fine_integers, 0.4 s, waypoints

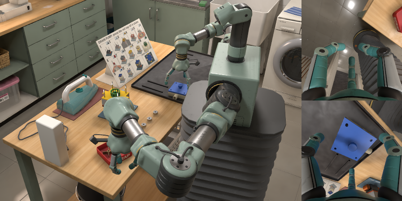R 307 -425 78, 0 0 -100, 15 99 0, 138, tips 0 -77 146, 67 39 147, -67 39 147. L 336 402 225, 0 0 -100, 71 -70 0, 37, tips 0 27 146, 23 -13 146, -23 -13 146. Base. Camera 14 1153 1060, 23 -79 -57, -96 -28 0
30717,-42514,7769,2375,31278,33,13828,0,-7725,14641,6655,3863,14663,-6673,3886,14655,33588,40170,22527,-28937,-12159,0,3744,0,2685,14622,2298,-1312,14625,-2330,-1333,14646,0,0,0

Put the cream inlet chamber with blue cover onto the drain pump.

30530,-42355,3038,2374,31279,33,13783,0,-7723,14646,6649,3857,14670,-6666,3887,14661,33603,40172,22521,-28934,-12157,-4,3742,0,2630,14622,2303,-1322,14620,-2325,-1272,14639,-3,-13,3
